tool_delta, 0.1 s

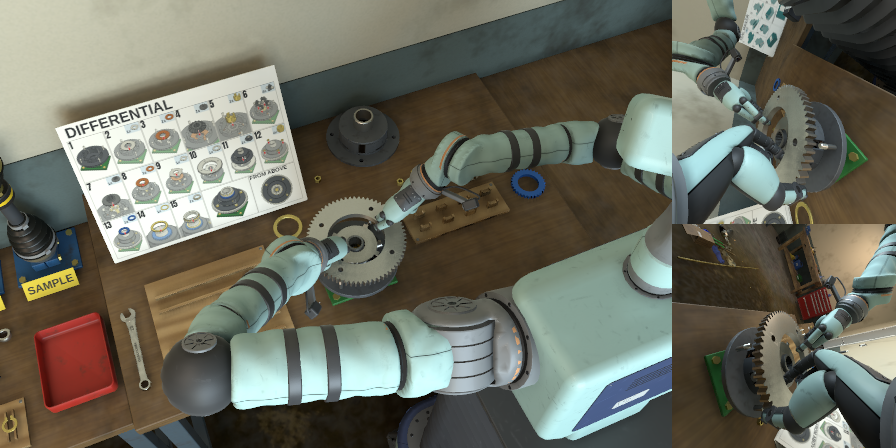R 82 1048 650, -24 93 28, -80 -2 -60, 19, tips 13 16 104, 13 60 105, 5 37 53. L -34 1050 567, -22 93 30, -80 0 -60, 20, tips 13 -16 104, 13 -59 105, 6 -37 53. Base. Camera 1180, -1 85 52, 100 1 0

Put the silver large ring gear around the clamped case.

R504501509500500500485t506544478i507459477m500500500 L504500509500500499485t507455477i507540478m500500500 B500500500
